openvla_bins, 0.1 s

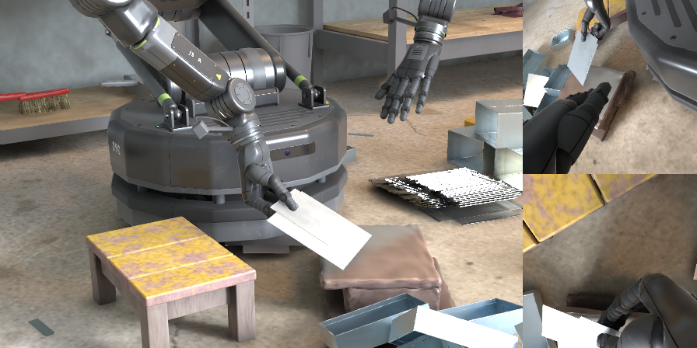R 48 61 1432, 73 52 -44, -28 82 51, 0, tips 14 39 124, 23 51 125, 7 52 124, -10 43 56, -22 41 51. L 308 -133 1700, 11 91 41, 58 -39 71, 29, tips 55 -104 75, 26 -142 100, 4 -153 102, -18 -145 97, -39 -121 88. Camera 657, -2 -95 -30

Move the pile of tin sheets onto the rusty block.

132 129 133 125 111 118 0 128 128 128 128 128 128 128 128 128 128 128 128 128 128 128 128 128 128 128 128 128 76 128 128 128 128 128 128 128 128 128 128 128 128 128 128 128
